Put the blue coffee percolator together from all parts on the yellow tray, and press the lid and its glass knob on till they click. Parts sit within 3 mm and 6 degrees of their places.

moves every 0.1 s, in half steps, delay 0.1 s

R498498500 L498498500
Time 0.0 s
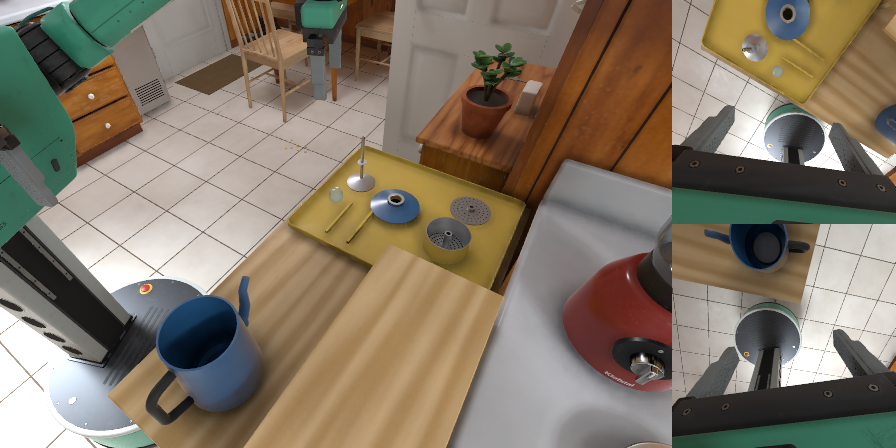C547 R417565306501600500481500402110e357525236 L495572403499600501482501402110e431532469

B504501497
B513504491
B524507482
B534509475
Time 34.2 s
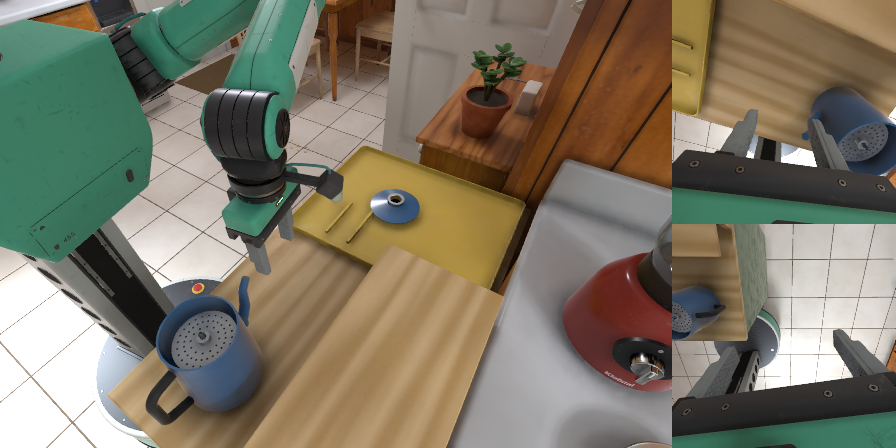C547 R422565243500600500462500408110e339546221 L480606339500600500462500407060e487529429

L568500582e506514580
L568500582
L568500582
L565500581
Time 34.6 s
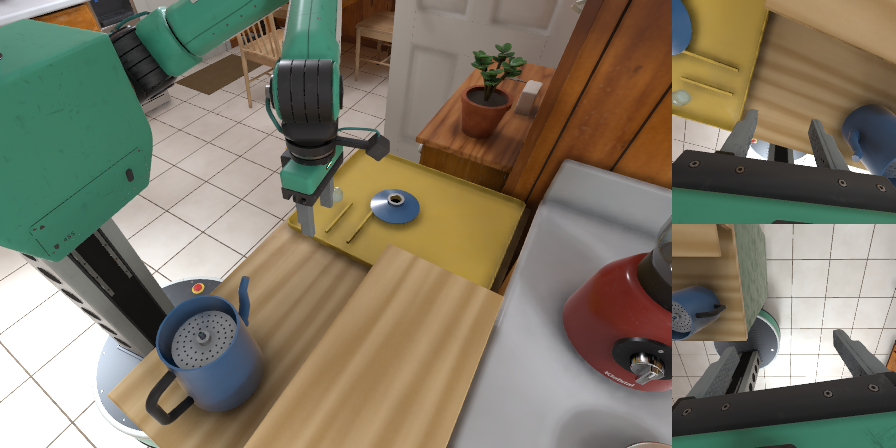C547 R422565243500600500462500408110e339547221 L495606357499600500462499408060e487533448

L566498583e492516569
L568500582e489514566
L566500583e489518561
L566500583
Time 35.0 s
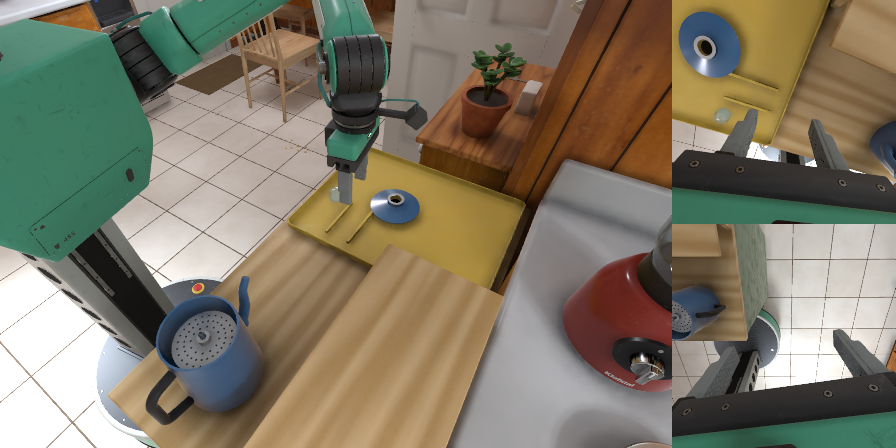C547 R422565243500600500462500408110e339547221 L509607375499600500462499408060e485537464

L567502580
L564516579501500497500
L561530576e492526538
L554550566e497528528
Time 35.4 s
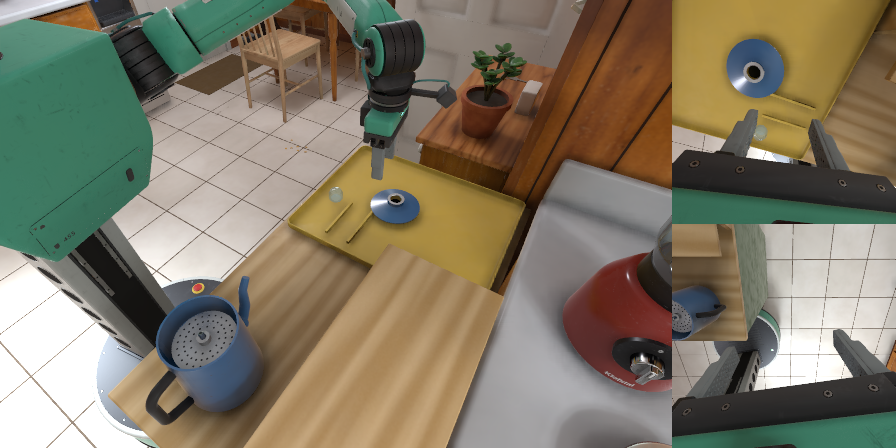C547 R422565243500600500462500408110e339547221 L524610393500600500462500408060e482543475

L543570554e503536518
L528586536e509538507
L516590522e512536497
L507576510
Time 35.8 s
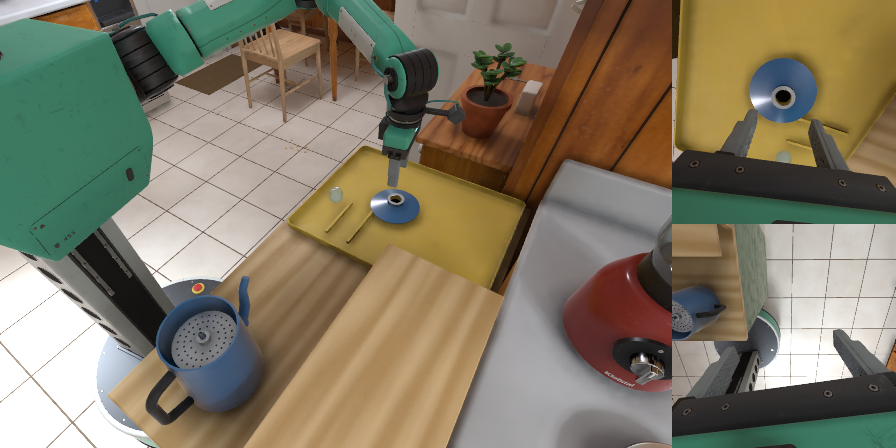C547 R422565243500600500462500408110e339547221 L531629401500600500462500408060e483551478

L502552504
L498524501
hold
hold
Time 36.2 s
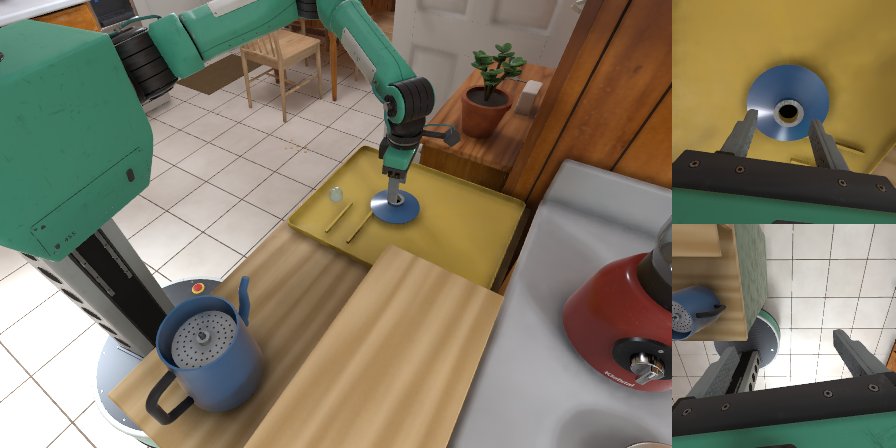C547 R422565243500600500462500408110e339547221 L531636402500600500462500408060e484554478

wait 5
L497498499
hold
L498498501
hold
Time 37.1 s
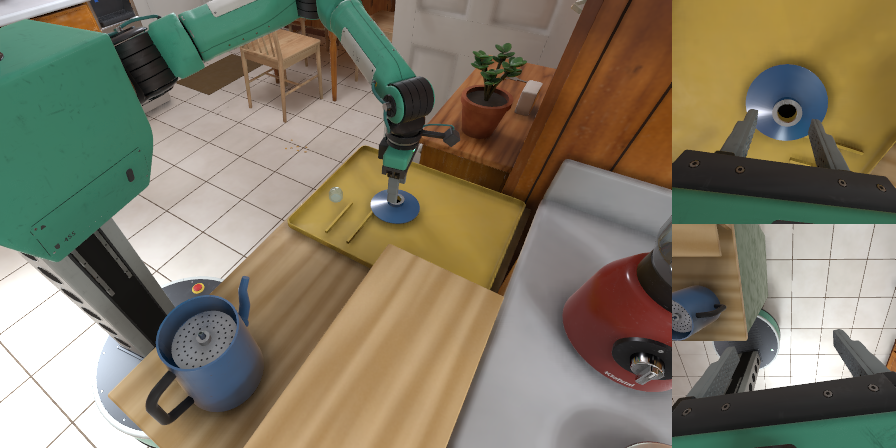C547 R422565243500600500462500408110e339547221 L531636401500600500462500408060e484554478

L500506500
L501520497
L500530496
L498530496
L499520498
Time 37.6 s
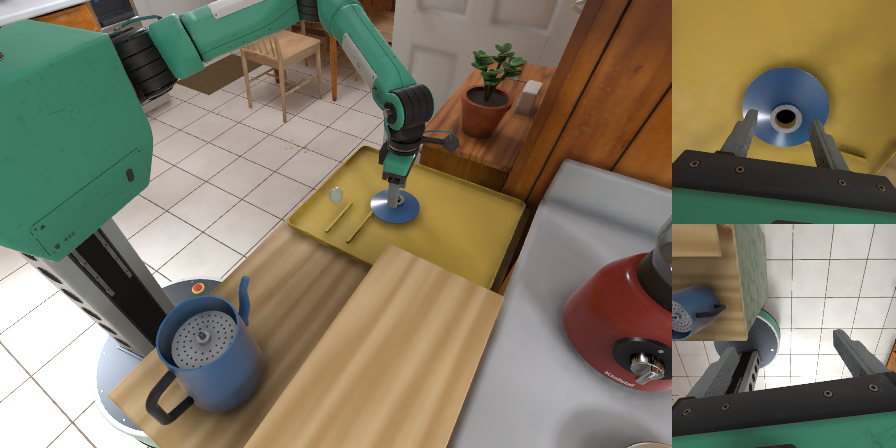C547 R422565243500600500462500408110e339547221 L531641400500600500462500407060e486556476

hold
hold
L498498501500500500460
L498498501500500500460
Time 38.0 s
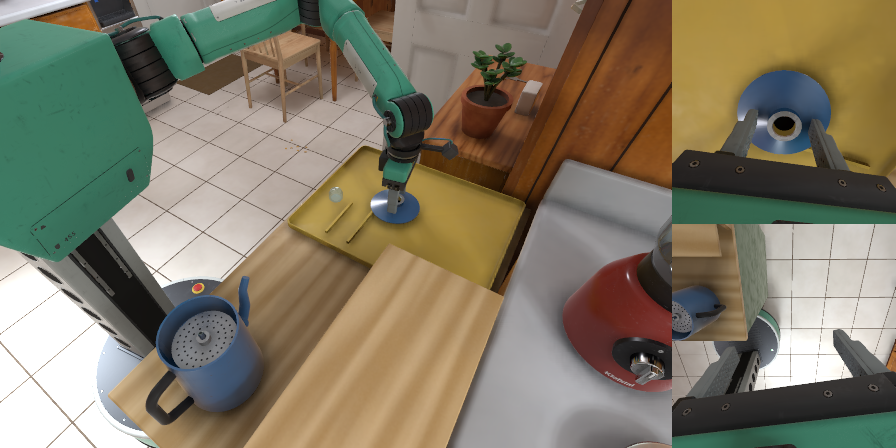C547 R422565243500600500462500408110e339547221 L531643400500600500462500408060e486557476

L498498501500500500460
L499498503500500500462
hold
hold
hold
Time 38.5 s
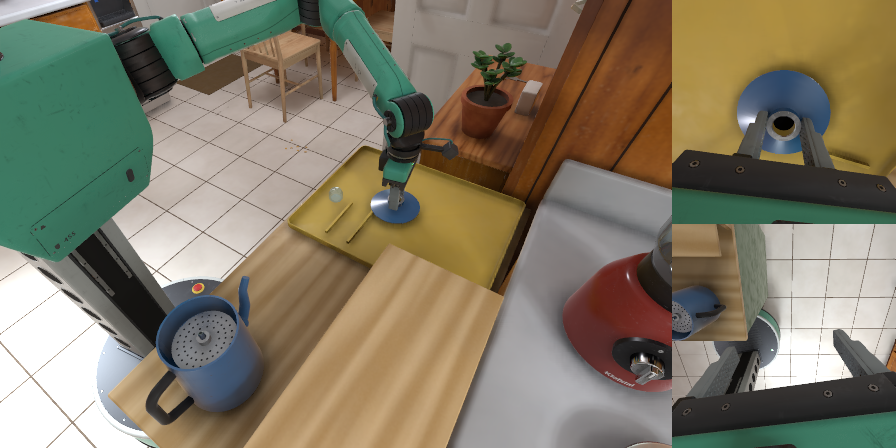C547 R422565243500600500462500408110e339547221 L531643400500600500462500408038e486557476

L498472501
L498442501e493472503
L498414501
L496398502
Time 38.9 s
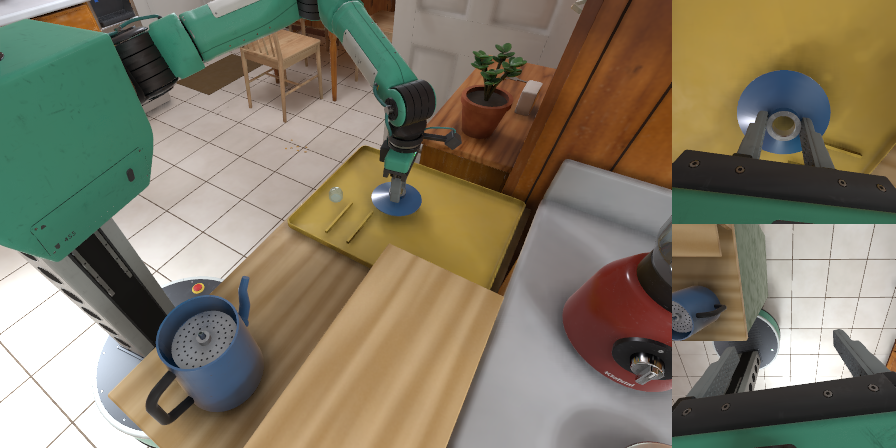C547 R422565243500600500462500408110e339547221 L532631400500600500462500408038e484552477

L496394500
L494394496e489460496
L485400485e491458489
L470408471e494458481
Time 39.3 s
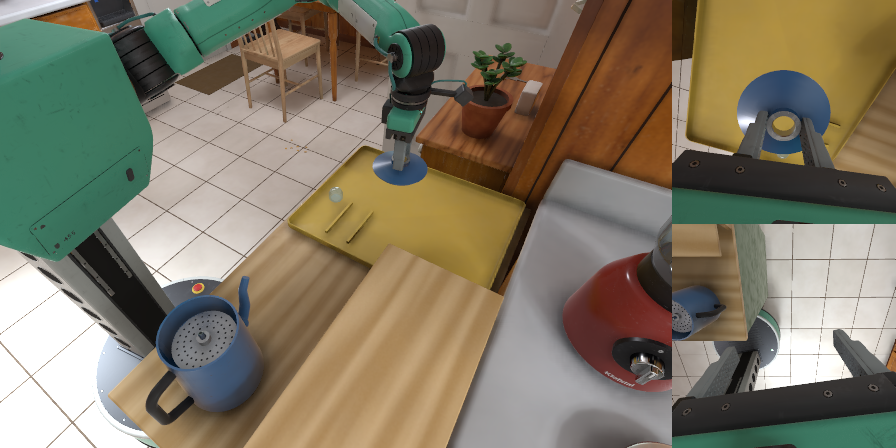C547 R422565243500600500462500408110e339547221 L530609399500600500462500408038e481544477

L454424452
L443444437
L434470428
L431488425e511476450
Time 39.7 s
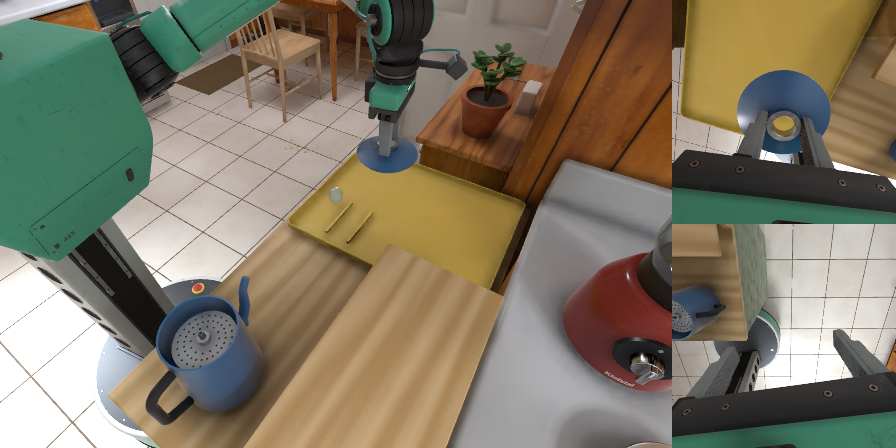C547 R422565243500600500462500408110e339547221 L519596385500600500462500407038e482536470

L428498424e511476445
L428502424e512480441
L428504424e511482434
L428502424e510484433
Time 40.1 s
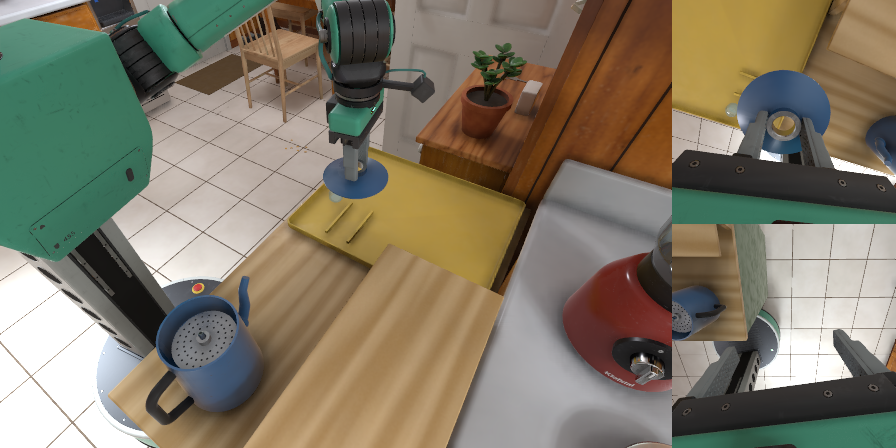C547 R422565243500600500462500408110e339546221 L505596369500600501462501407038e483532461

L428504424e508484427
L430504423e504484424
L428502424e503484420
L428502424e500486419
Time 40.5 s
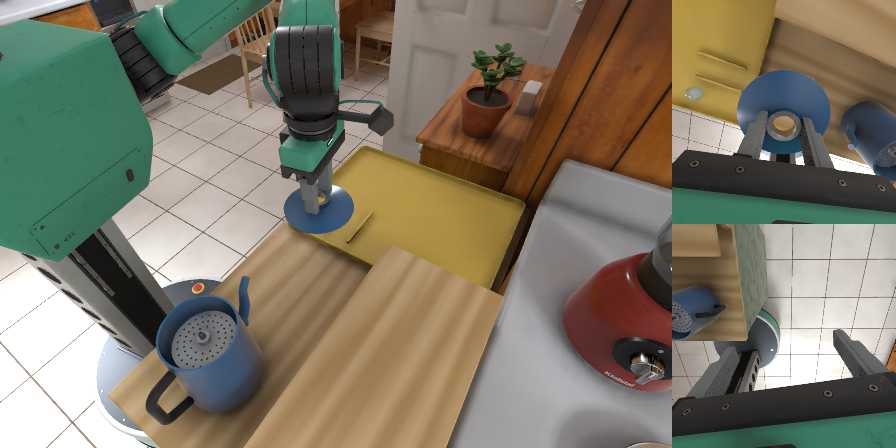C547 R422565243500600500462500408110e339546221 L488598349501600501462501407038e485527441

L429504426e495488417
L429504426e492492414
L429502426498500501500e488494411
L429504426e484494411
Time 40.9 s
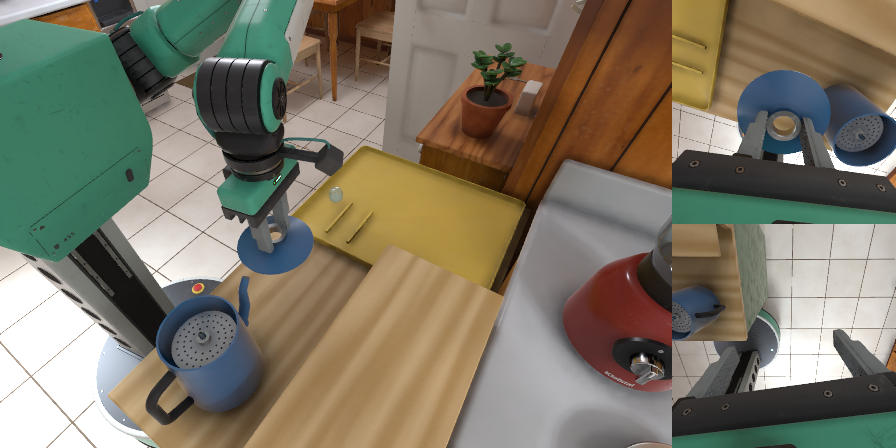C547 R422565243500600500462500408110e339546221 L473599332501600501462501407038e483524422

L429504426e479496411
L433502429e477500416
L446502445e480502433
L463502464e487504454
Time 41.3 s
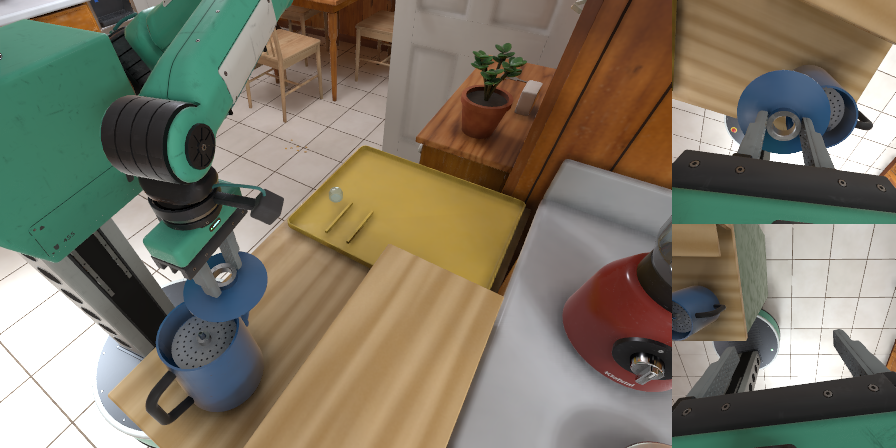C547 R422565243500600500462500408110e339546221 L459600316501600500462501407038e478523404

L482498484e494504476
Le499502492
hold
hold
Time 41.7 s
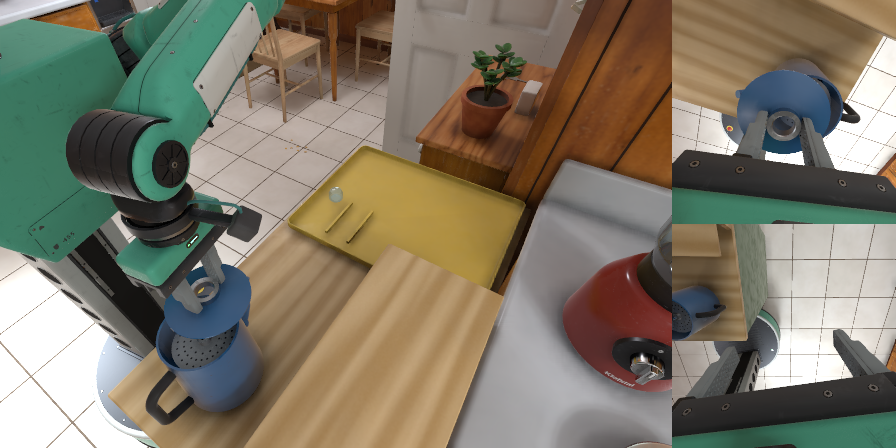C547 R422565243500600500462500408110e339546221 L457600313500600500462500407038e478523401

hold
hold
L487512486
L478524468
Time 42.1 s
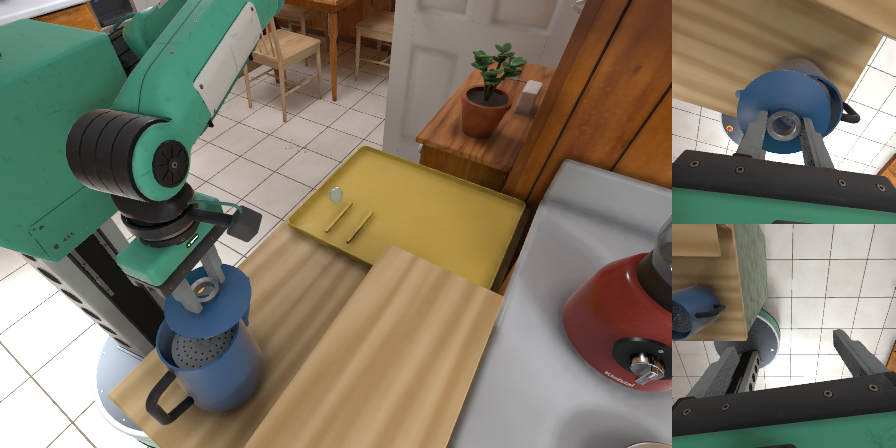C547 R422565243500600500462500408110e339546221 L456601312500600500462500407038e477523399

L479524466
L483520477
L492518491
L498520501
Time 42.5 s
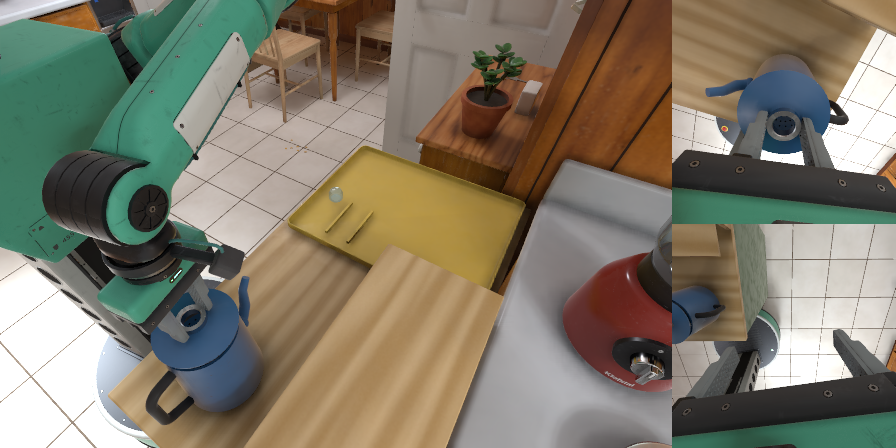C547 R422565243500600500462500408110e339546221 L453606305501600500462500407038e476526392

L500522504e501510493
L499522503e501510491
L499520503501500502500e503512492
hold
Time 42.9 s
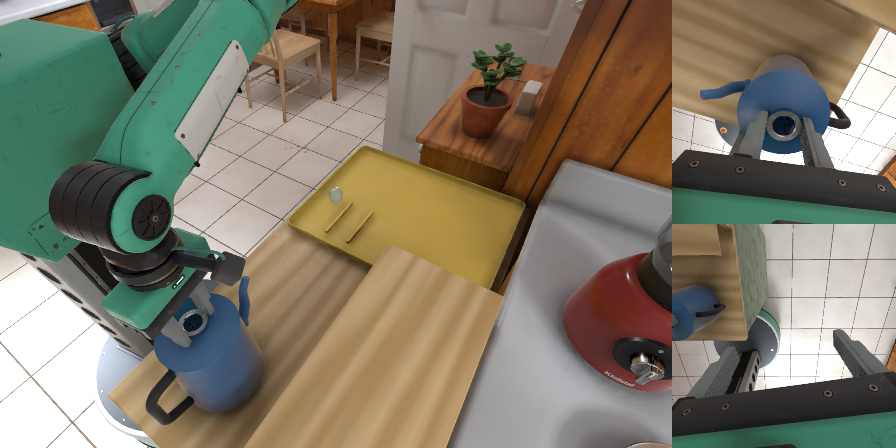C547 R422565243501600500462500408110e339546221 L453608306501600500462500407038e476527392

hold
hold
L499508503
L499498503
L499496503
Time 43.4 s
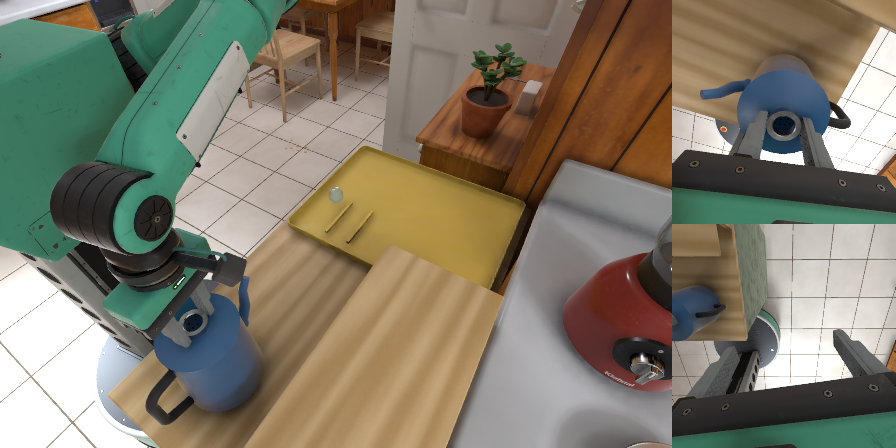C547 R422565243500600500462500408110e339546221 L453608306500600500462500407038e476527392

hold
hold
hold
L499496503498500501522
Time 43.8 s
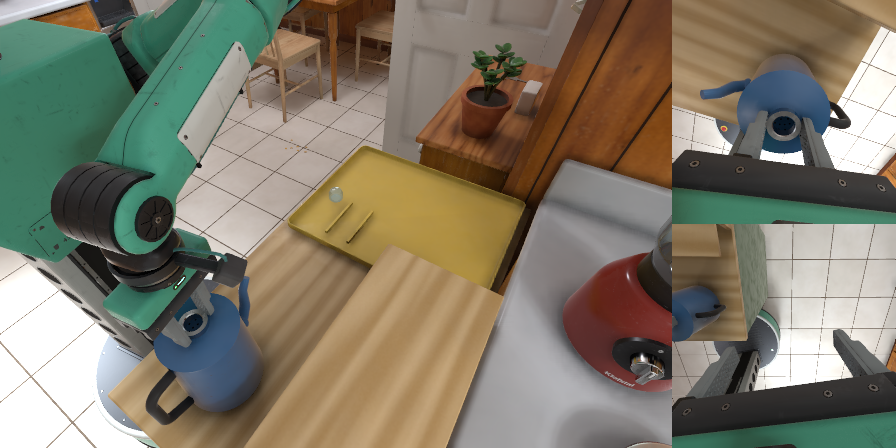C547 R422565243500600500462500408110e339546221 L453608306500600501462500407038e476527392

hold
hold
L497498503
L497494503
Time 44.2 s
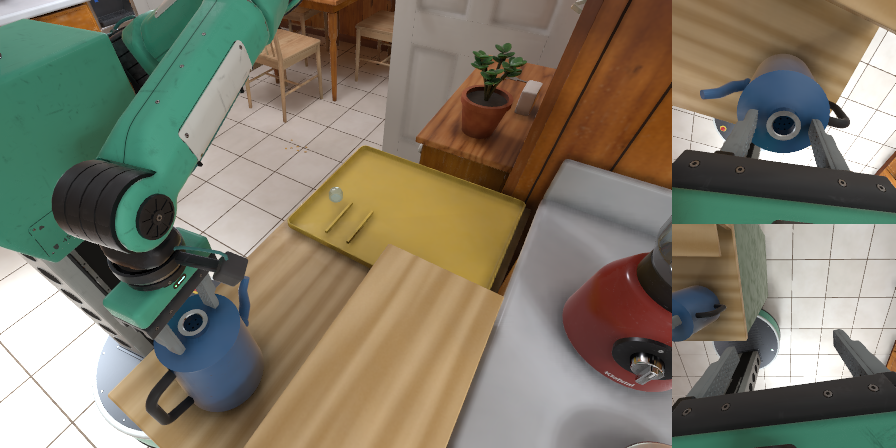C547 R422565243500600500462500408110e339546221 L453608306500600500462500407060e476527392

L501472508
L508452518
L520456546
L530472576e518482573
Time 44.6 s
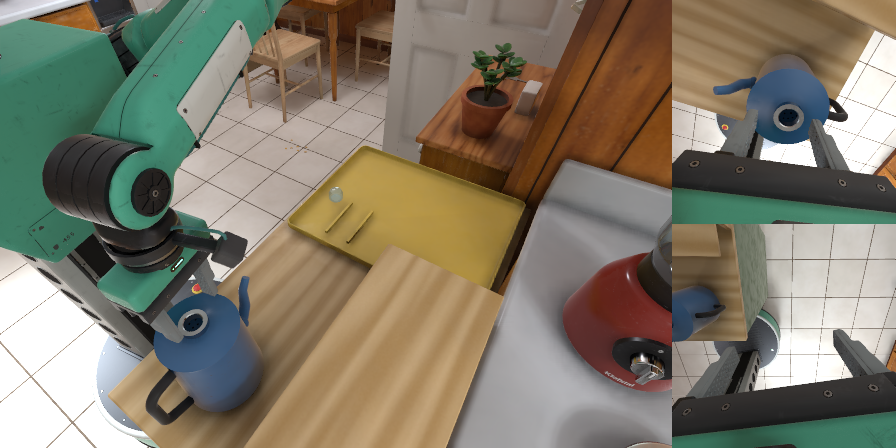C547 R422565243500600500462500408110e339546221 L455600310500600500462500407060e477524399

L539490592e522486586
L542500597
L542506597502500499500
L541508596
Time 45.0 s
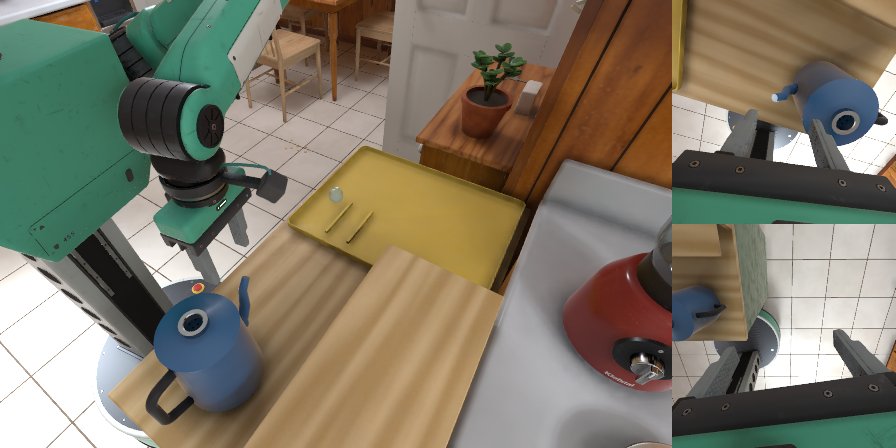C547 R422565243500600500462500408110e339546221 L464600331500600500462499407060e482522420

L541508596e513508592
L541508596e508508595
L541506596e504514596
L542506597e501520598
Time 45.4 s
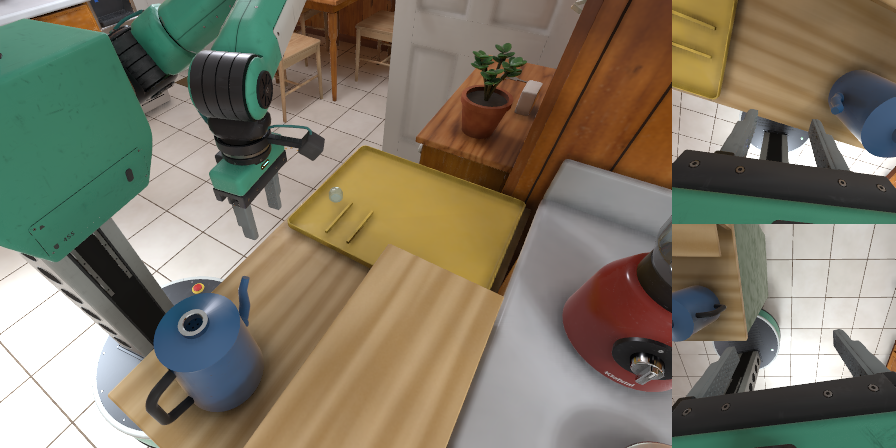C547 R422565243500600500462500408110e339547221 L473602352500600500462500407060e484525442

L541506596e496524597
L541506596e492526597
L542506597e487530597
L542508597e482532595
